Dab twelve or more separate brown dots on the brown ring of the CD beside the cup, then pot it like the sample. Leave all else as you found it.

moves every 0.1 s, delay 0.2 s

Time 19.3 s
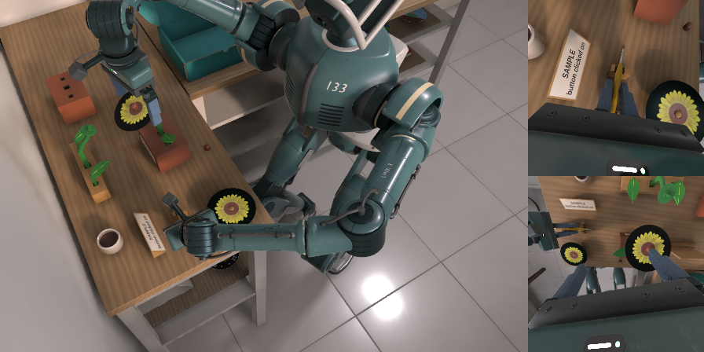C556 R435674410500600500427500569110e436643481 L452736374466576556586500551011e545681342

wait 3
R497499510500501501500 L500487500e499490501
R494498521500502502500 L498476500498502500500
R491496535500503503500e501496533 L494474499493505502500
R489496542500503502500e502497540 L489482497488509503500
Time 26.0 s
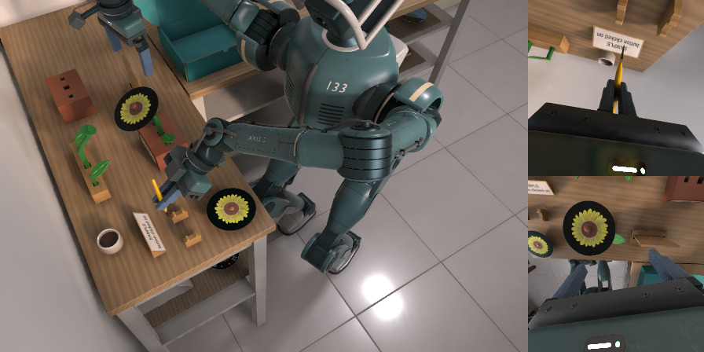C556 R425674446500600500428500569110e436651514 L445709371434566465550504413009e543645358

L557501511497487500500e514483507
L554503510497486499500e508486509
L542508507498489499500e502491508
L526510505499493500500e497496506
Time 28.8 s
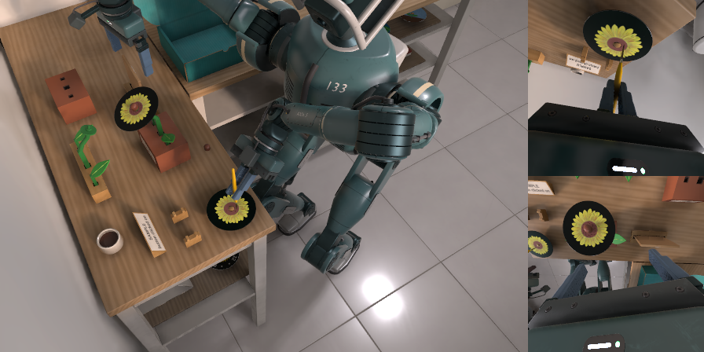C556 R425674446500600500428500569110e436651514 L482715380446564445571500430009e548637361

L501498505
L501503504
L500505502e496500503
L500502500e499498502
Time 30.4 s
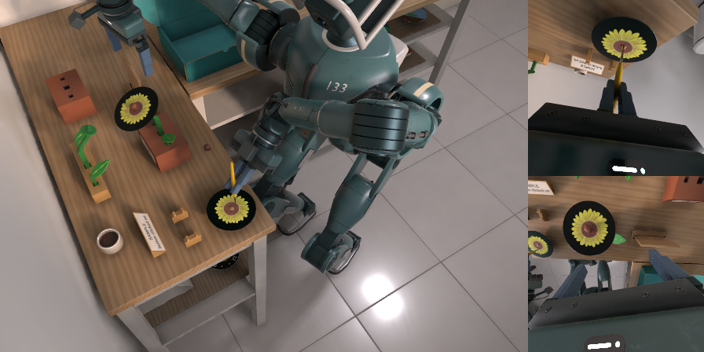C556 R425674446500600500428500569110e436651514 L481714384446564445571500430009e546636364

L500497500
L497496501
L495499502
L496503501
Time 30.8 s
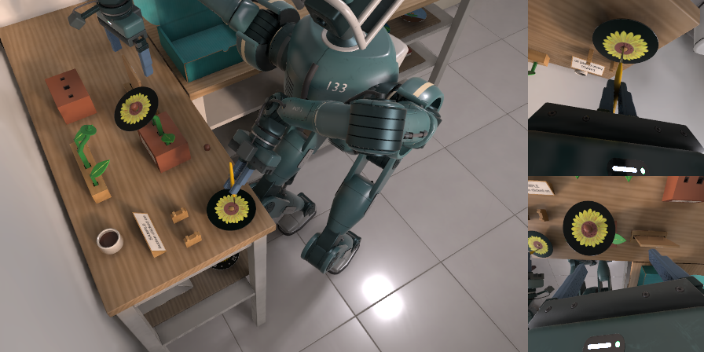C556 R425674446500600500428500569110e436651514 L480715384446564445571500430009e545636364

L499505500
L500501500
L500497500
L497496500
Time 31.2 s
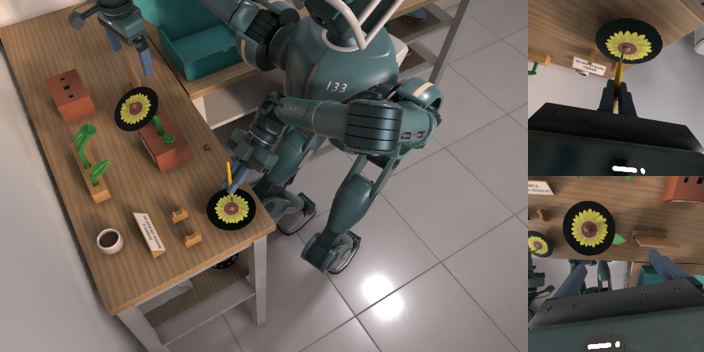C556 R425674446500600500428500569110e436651514 L479715384446564445571500430009e544637364

L495498499e500498503
L496503500
L498505500
L500501500
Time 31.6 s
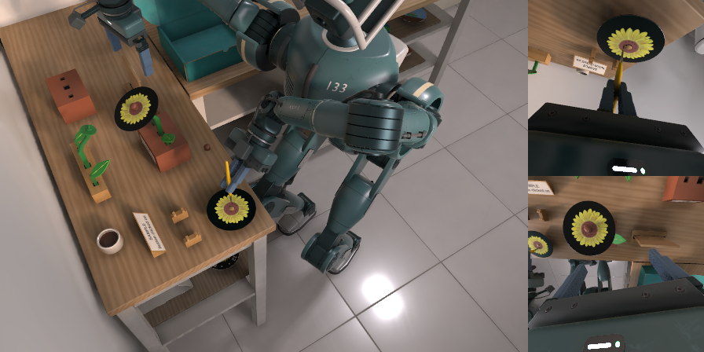C556 R425674446500600500428500569110e436651514 L478714384446564445571500430009e544636365

L500496500
L500493500
L500493500
hold
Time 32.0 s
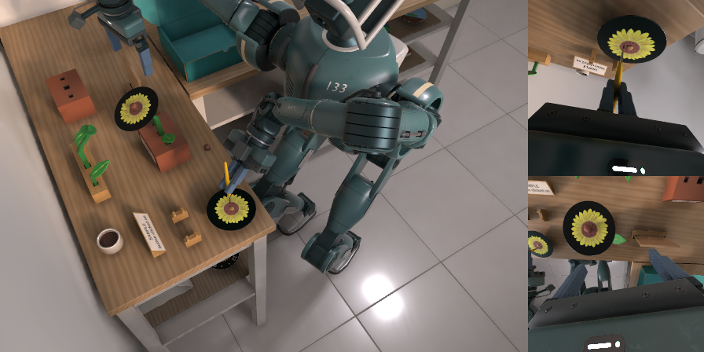C556 R425674446500600500428500569110e436651514 L478715384446564445571500430009e544636365

hold
hold
L492494497500501500500
L482489494501502499500
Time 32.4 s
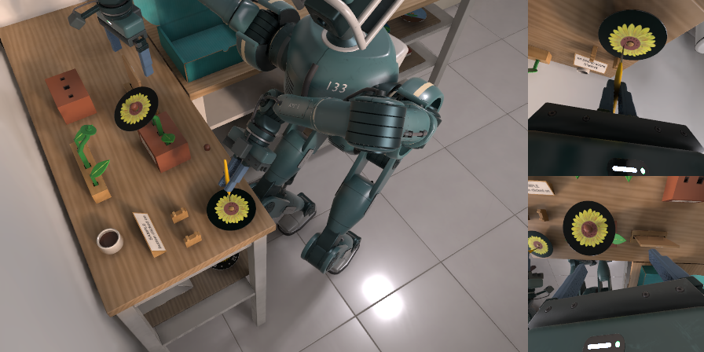C556 R425674446500600500428500569110e436651514 L478713384446564445571500430009e545636365

L468489490502503498500e499503497
L457493487502503498500e492508498
L451496485502504499500e487512498
L449497484502505499500e484515498
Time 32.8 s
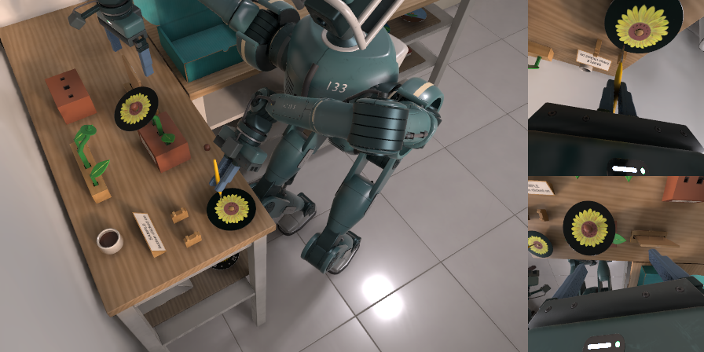C556 R425674446500600500428500569110e436651514 L471710382446566448569500428009e545636364

L449498484501505499500e482517500
L449498484501505500500e480519502
L448498484500506500500e479520504
L448497483499507501500e478521506
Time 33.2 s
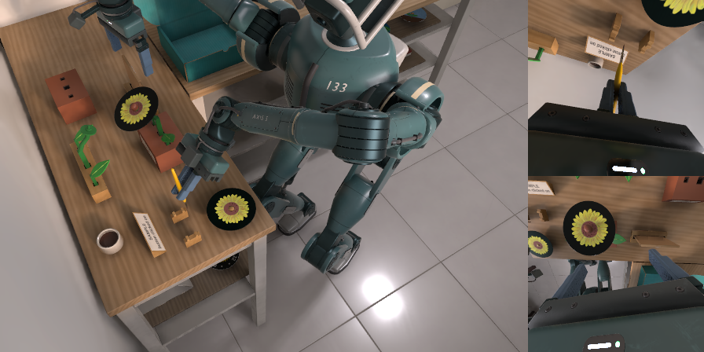C556 R425674446500600500428500569110e436651514 L453708376445568452566500425009e539642364

L448498484499507502500e477523508
L448498484498507503500e476526510
L450500485498506503500e475529513
L453503486498506503500e475531515
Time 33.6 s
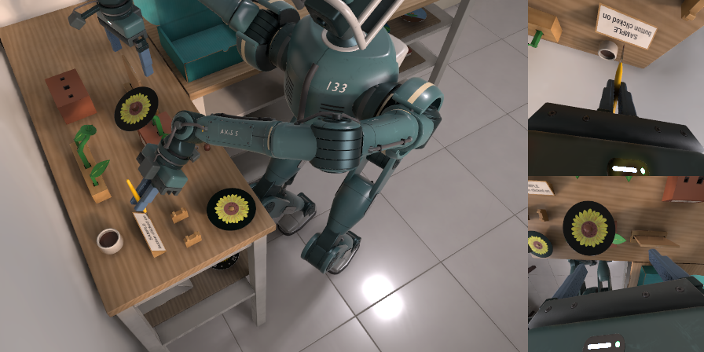C556 R425674446500600500428500569110e436651514 L429707367440568457558500419009e529651366

L464506489498505503500e480526513
L478509494499503502500
L490507498
hold
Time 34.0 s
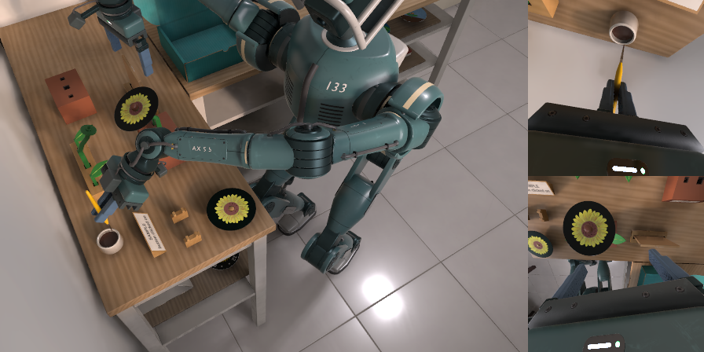C556 R425674446500600500428500569110e436651514 L410708361435565461552500414009e520662371

hold
L500500500
hold
L500502500
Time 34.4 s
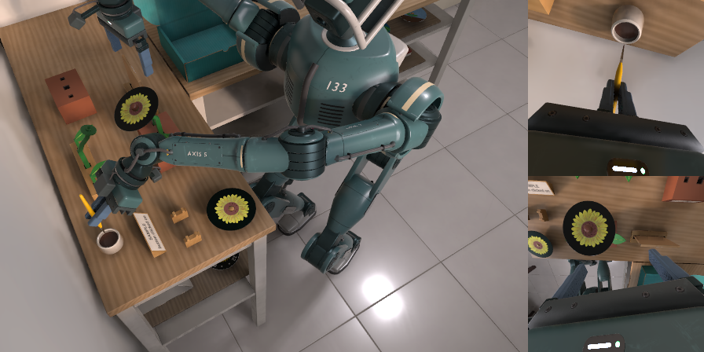C556 R425674446500600500428500569110e436651514 L408710361434564461551500414009e518665373

L500510501500501500500
L500519501
L500523500
L500520500
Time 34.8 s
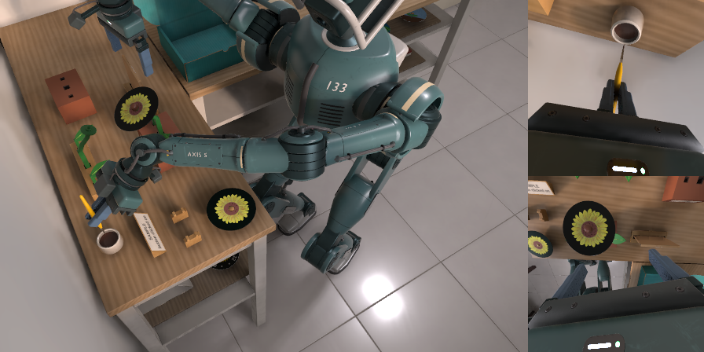C556 R425674447500600500428500569110e436651514 L408712361434564461550500414009e518666372

L500512500
hold
hold
L500500500
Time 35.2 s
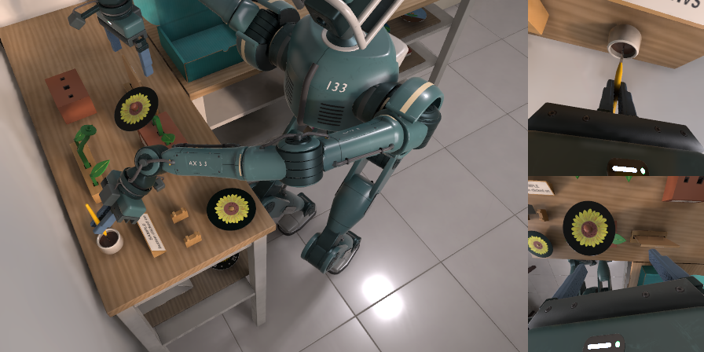C556 R425674446500600500428500569110e436651514 L408719361434564462550500413009e517670372

hold
hold
hold
L500489500
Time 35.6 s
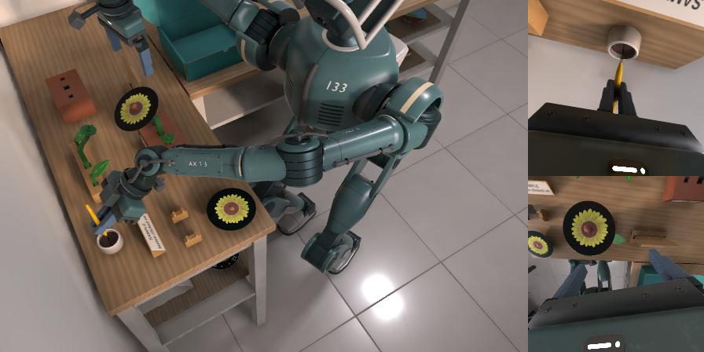C556 R425674446500600500428500569110e436651514 L408720361434564462550500413009e517670372

L503478501e504484501
L520476506500498500500e514471492
L538483511500496500500e523464484
L549489514500494500500e528463483
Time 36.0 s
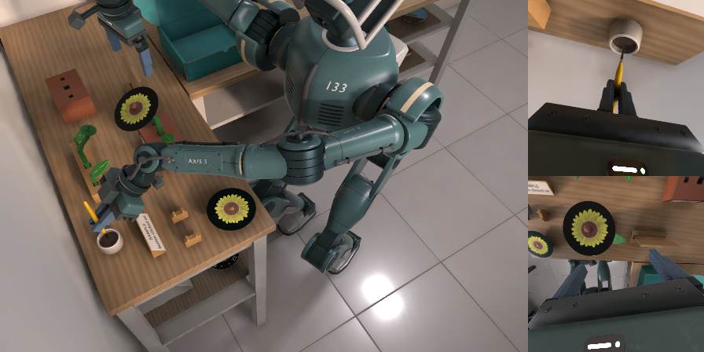C556 R425674446500600500428500569110e436651514 L408717361434564462550500413009e518667372

L552494515500494499500e527467487
L554497515500494499500e526471490
L553497515500493499500e525474492
L553498515500493499500e523477495
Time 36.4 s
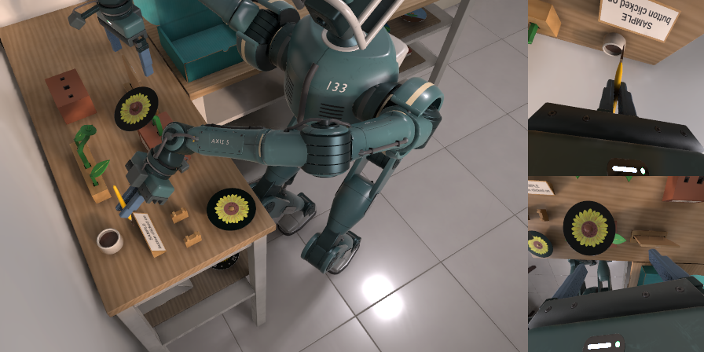C556 R425674446500600500428500569110e436651514 L426710367436564457556500417009e528652366

L553499515500494500500e522479496
L554500515500494500500e521481497
L553500515500493499500e519483499
L552502516500493499500e516486501
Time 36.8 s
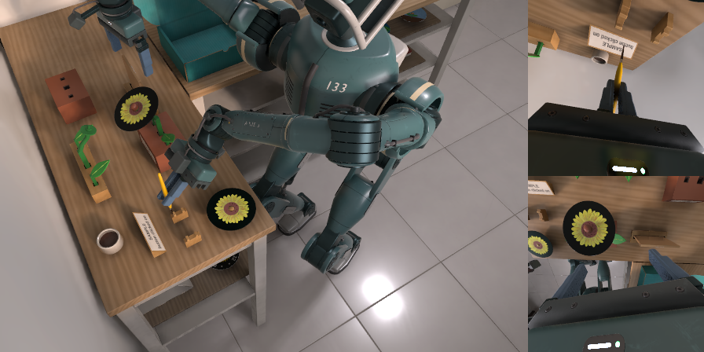C556 R425674446500600500428500569110e436651514 L448709373440564452563500422009e538642363

L548504514500494500500e513488502
L537506511500496500500e508492502
L524508507500497500500e502497501
L512507504e499500501
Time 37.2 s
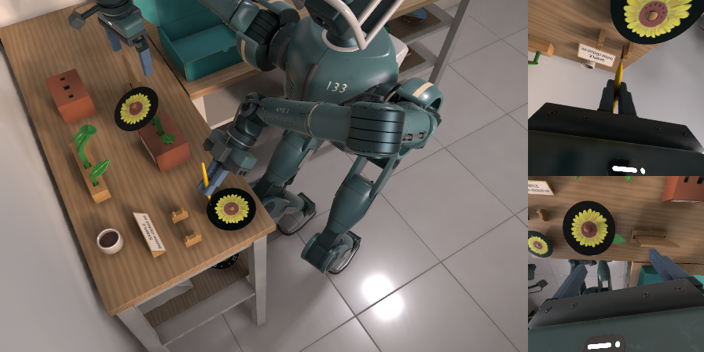C556 R425674446500600500428500569110e436651514 L469709380445564447569500428009e545636363

Le499500500
hold
hold
L500505500501500499500
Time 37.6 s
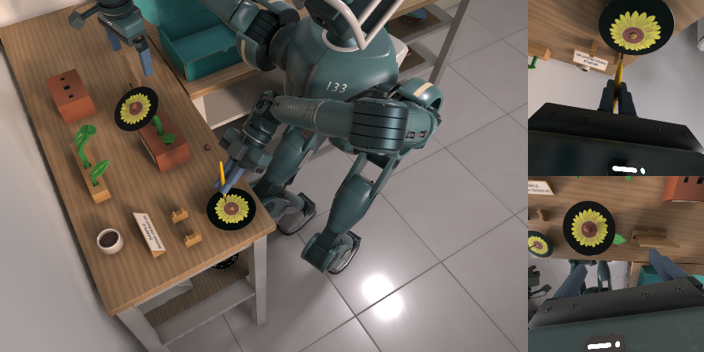C556 R425674446500600500428500569110e436651514 L476712382446564445571500430009e546636364

L500510500
L500512500
L500509501
hold
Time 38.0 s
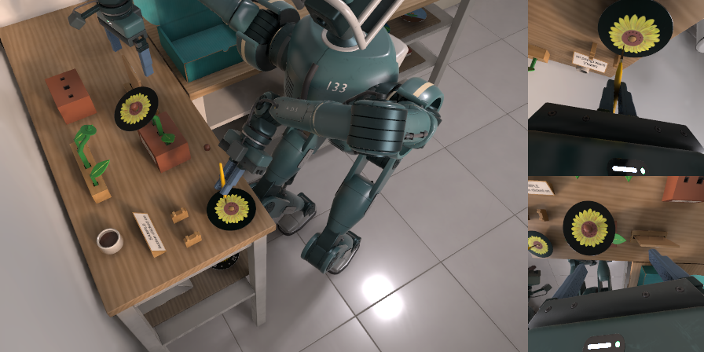C556 R425674446500600500428500569110e436651514 L476714382447565446571500430009e545637363

hold
L500502500
hold
L500501500
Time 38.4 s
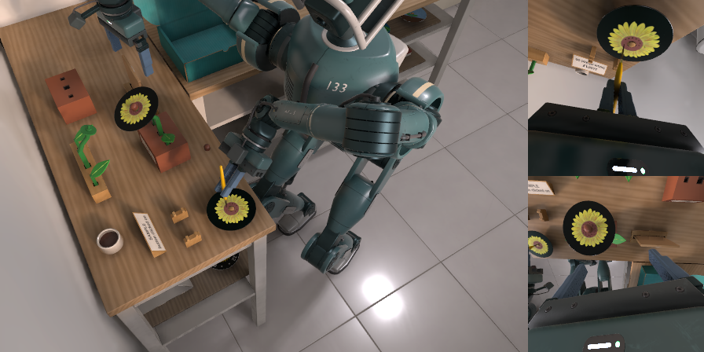C556 R425674446500600500428500569110e436651514 L476715382446564446571500430009e543638364

L500499500
L500497499
L500496497
L500498495
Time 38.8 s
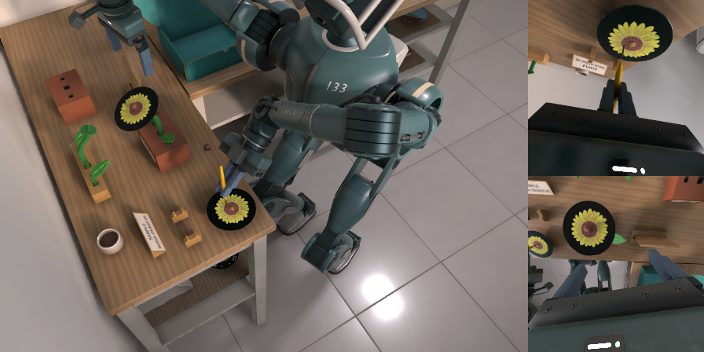C556 R425674446500600500428500569110e436651514 L476715382446565446571500430009e544638363

L500502496
L499505498
L499502500
L500497500
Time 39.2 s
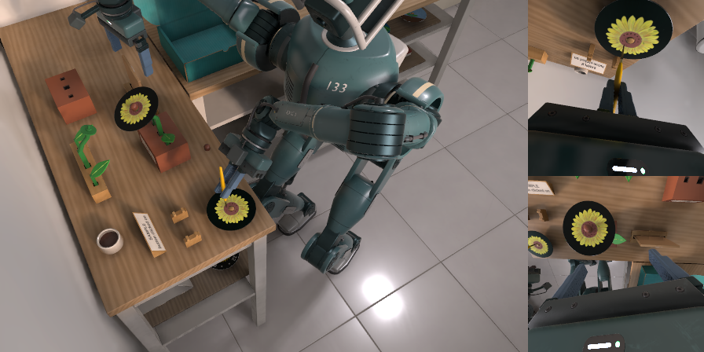C556 R425674446500600500428500569110e436651514 L476715380447565446571500430009e545638362

L501496497
L502498495e505497499
L501503496e502498500
L501505499
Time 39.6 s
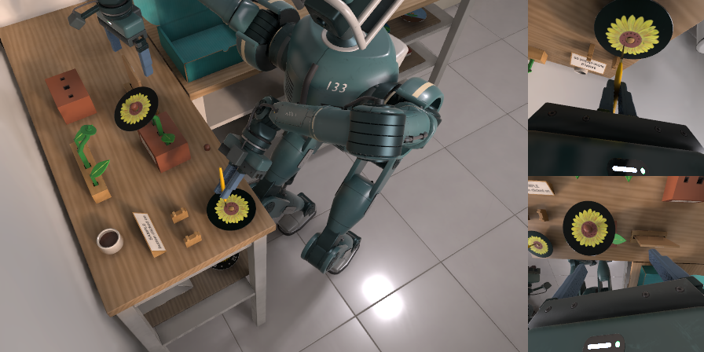C556 R425674446500600500428500569110e436651514 L475715380446565446571500430009e545638362

L500501500
L501497500
L502496498
L503498497
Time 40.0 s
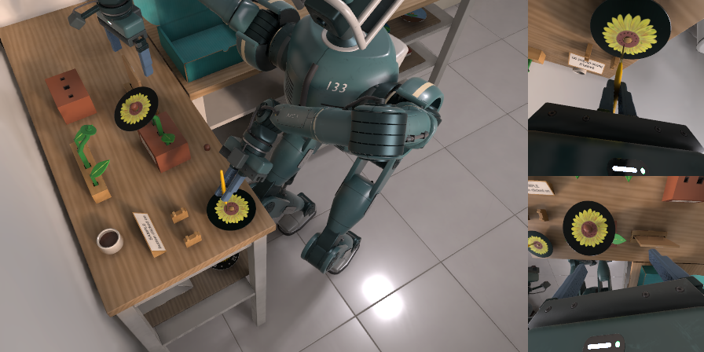C556 R425674446500600500428500569110e436651514 L476715379446565446571500430009e546637362

L503502497
L501505498
L500502500
L500497500
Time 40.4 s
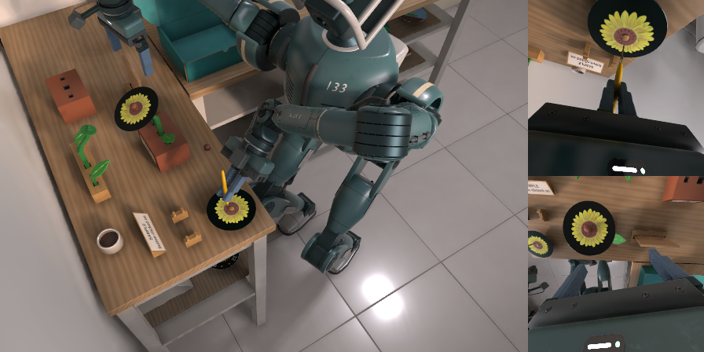C556 R425674446500600500428500569110e436651514 L477715378446565446571500430009e547637361

L503496499
L505498498
L504502499
L501505499
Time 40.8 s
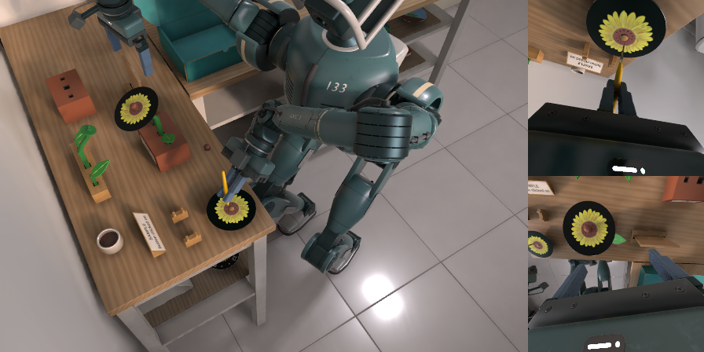C556 R425674446500600500428500569110e436651514 L477715378447565446571500430009e548637361

L500502500
L500497500
L503496500
L505498500
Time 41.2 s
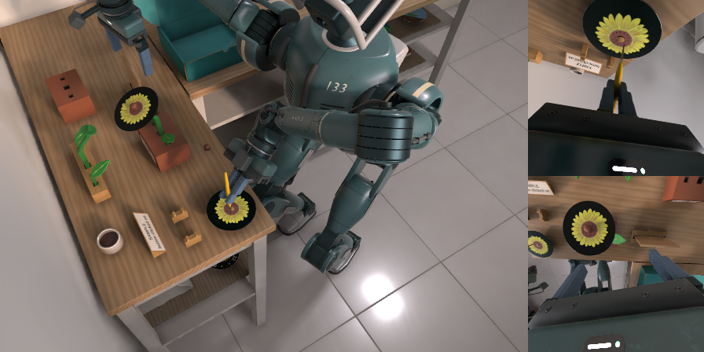C556 R425674446500600500428500569110e436651514 L478715378447565446571500430009e548637360

L504502500
L501505501
L500502501
L500496500
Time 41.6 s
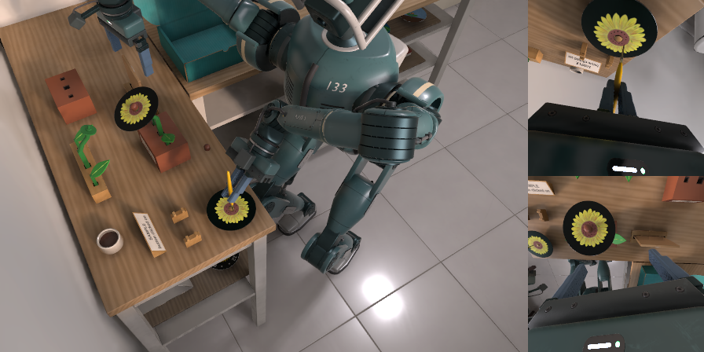C556 R425674446500600500428500569110e436651514 L480715378446565446571500430009e549637360

L500493499
L500493500e504494502
Le502495503
hold
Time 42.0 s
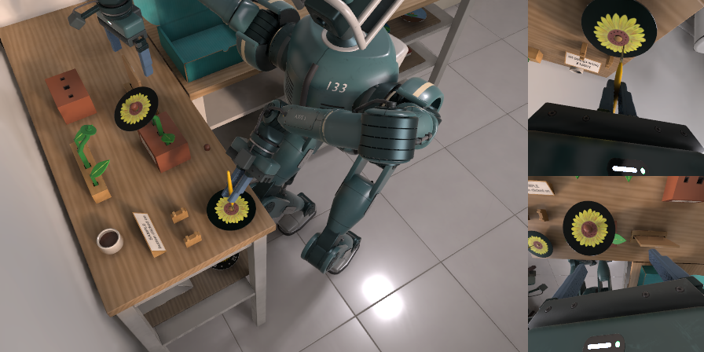C556 R425674446500600500428500569110e436651514 L480714378446565446571500430009e550637360

hold
hold
L499493499503498500500
L497487499506496499500
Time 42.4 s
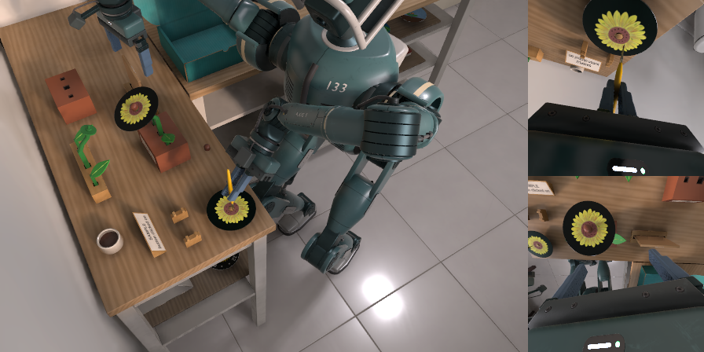C556 R425674446500600500428500569110e436651514 L480713378447565446571500430009e550636361

L494488498511493499500
L493495498514492498500
L492501498516491498500
L491502498516490498500
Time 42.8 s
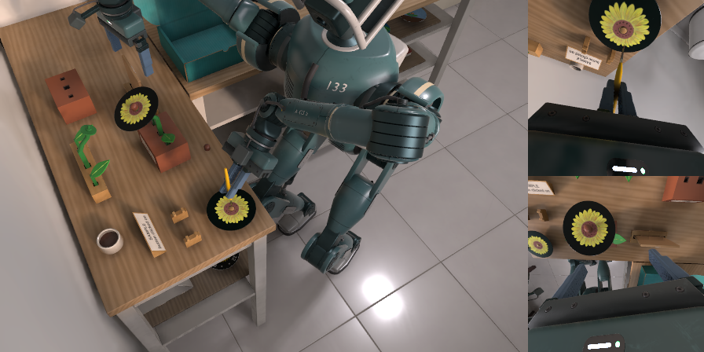C556 R425674447500600500428500569110e436651514 L479709377450570449575505434009e553635359

L491504498516490498500
L492505499516490498500
L492506499516490498500
L491507499516490498500e497512493
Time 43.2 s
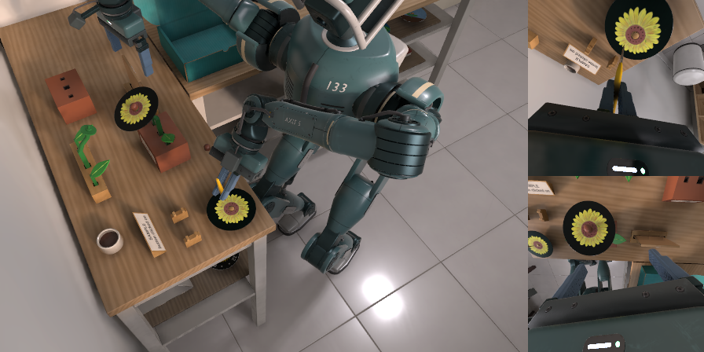C556 R425674446500600500428500569110e436651514 L476710377457580458582515446009e553640355

L491507499516490498500e497512493
L491507499516490498500e497514492
L491507499516490498500e497515491
L491507499517490498500e497516492
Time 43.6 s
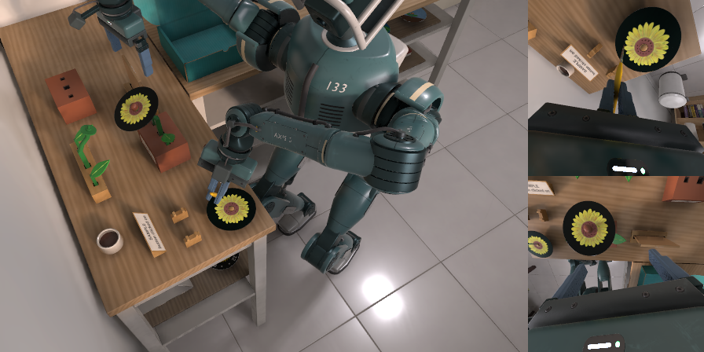C556 R425674446500600500428500569110e436651514 L472713376466590475591525465009e552645351

L491507499517490498500
L491508499516491498500
L491508499515491498500
L491507500515491498500
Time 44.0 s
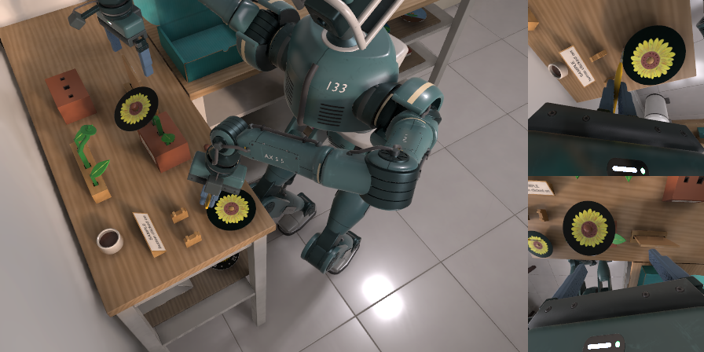C556 R425674446500600500428500569110e436651514 L468716376471595493595528485009e551652348

L491506500515490498500
L491507500515491498500
L491507499515491498500
L492507499514492498500
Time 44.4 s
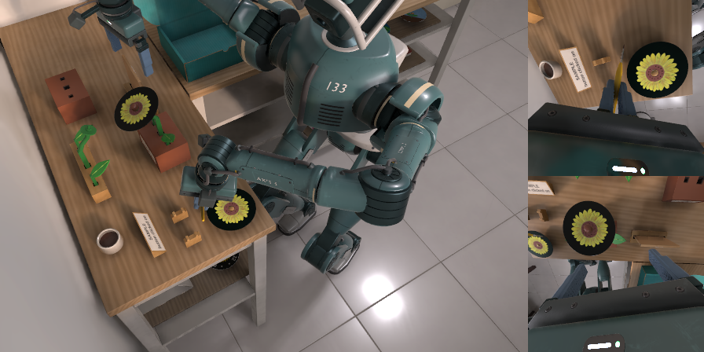C556 R425674446500600500428500569110e436651514 L464719375473596510596526504009e549659345

L492506499513492498500
L492506500513492498500
L492506500513492499500
L492506500512492499500
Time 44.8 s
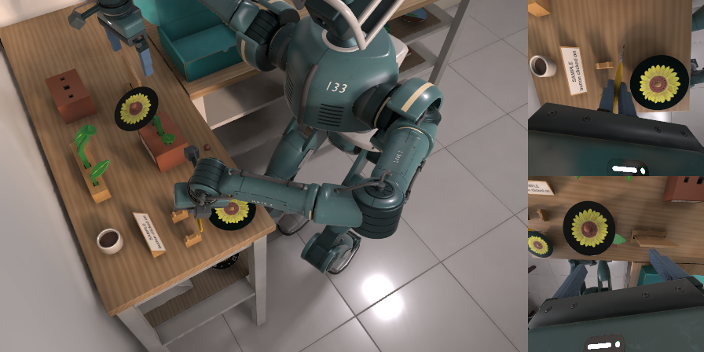C556 R425674446500600500428500569110e436651514 L461721375474593525596522519009e548666343

L493506499511493499500
L493507499511493498500
L493507499511493498500e498512499
L493507500511494499500e496509500
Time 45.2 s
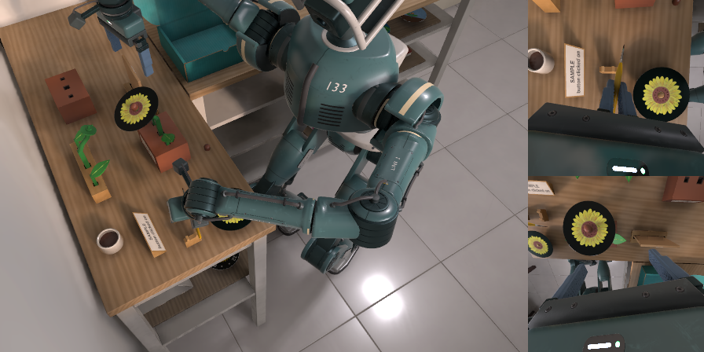C556 R425674446500600500428500569110e436651514 L457724375472587539593514535009e547673342

L493507500510494499500e498513499
L493509499509494499500e499516499
L494511499509495499500e497514500
L495514499508495499500e498513500
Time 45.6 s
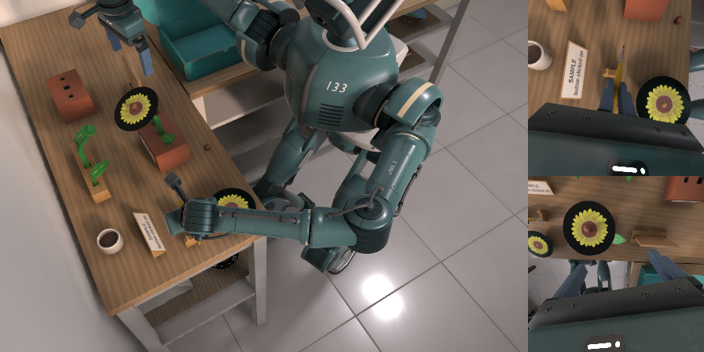C556 R425674447500600500428500569110e436651514 L454727374469581550589506545009e546678342

L497516500e498512500
L499518500
L500511500
L500505500500500500500
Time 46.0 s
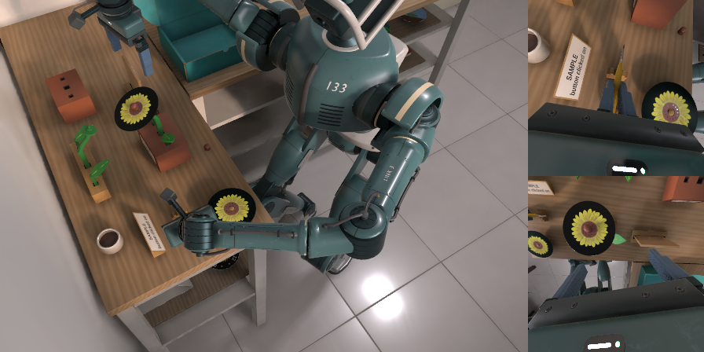C556 R425674446500600500428500569110e436651514 L452733374467576556586500551009e545683342

L500500500
hold
L500500500500500500521
hold
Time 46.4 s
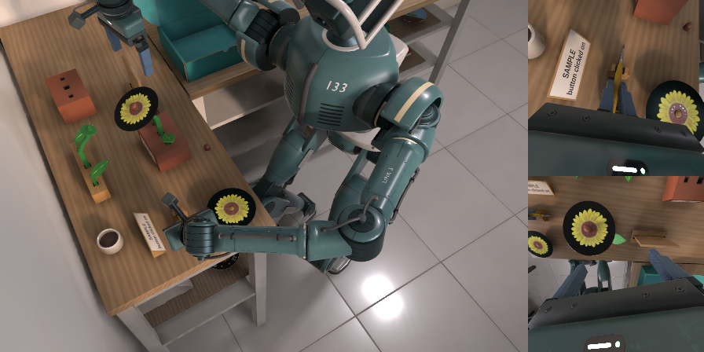C556 R425674446500600500428500569110e436651514 L452736374467576556586500551009e545685342

hold
hold
hold
hold
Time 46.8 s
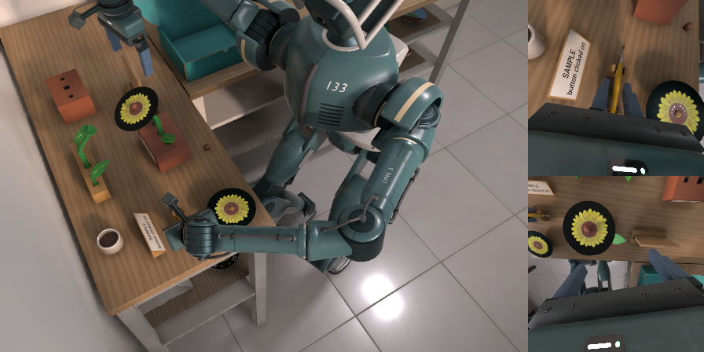C556 R425674446500600500428500569110e436651514 L452736374467576556586500551024e545685342

hold
hold
L500491500
L500482500
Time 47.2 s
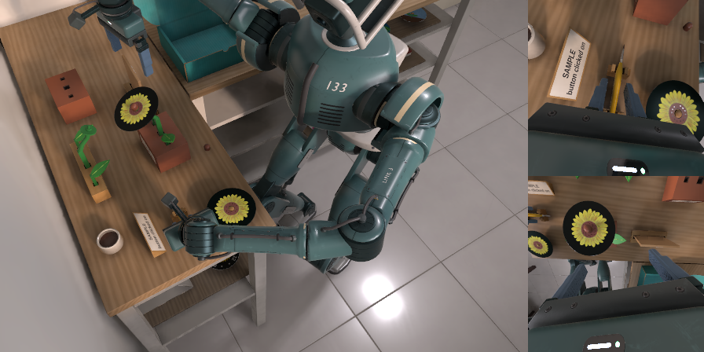C556 R425674446500600500428500569110e436651514 L452736374467576556586500551030e545685342

L500473500
L501470500
L500472500
L500481500
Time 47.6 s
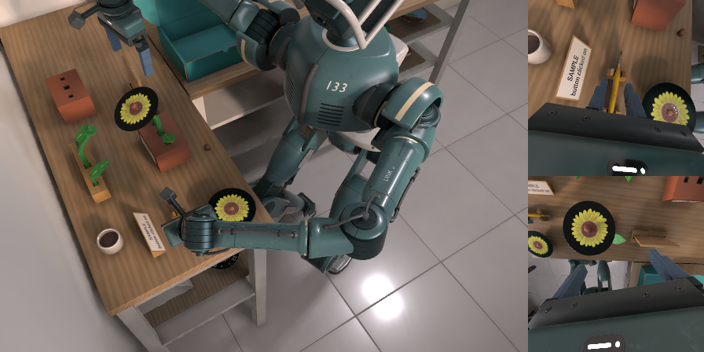C556 R425674446500600500428500569110e436651514 L452731374467576556586500551030e545682342

L500490500
hold
hold
hold
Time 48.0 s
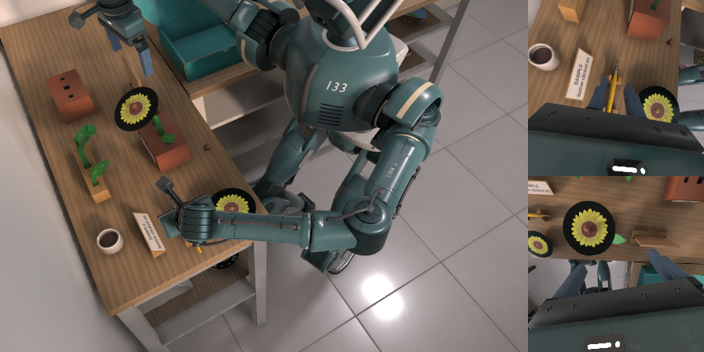C556 R425674446500600500428500569110e436651514 L452721374467576556586500551030e546678342

R500499500 L500499500
R500495500e500495499 L500495500e499492501
R500488500e500488500 L500488500e499485501
R500482500e500481500 L500482500e499480501
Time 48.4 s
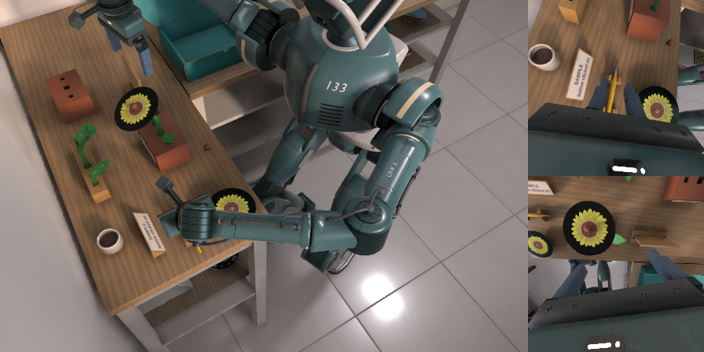C556 R425674446500600500428500569110e436651514 L452721374467576556586500551030e546678342

R500477500e500478499 L500477500e499478500
R500473500e500476498 L500474500e499476501
R500473500e500476498 L500473500e499476501
R500477500e500478500 L500477500e499478500
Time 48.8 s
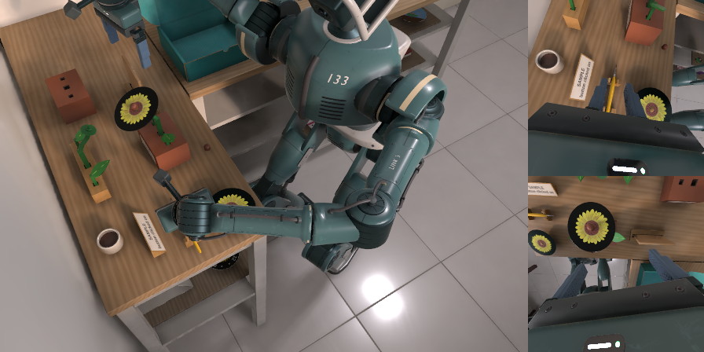C556 R425667446500600500428500569110e436644514 L452714374467576556586500551030e546671342

R500479500e500478500 L500479500e499479500
R500479500e500478500 L500479500e499478500
R500478500e500478500 L500478501e500478500
R500478500e500478500 L500478500e499478500
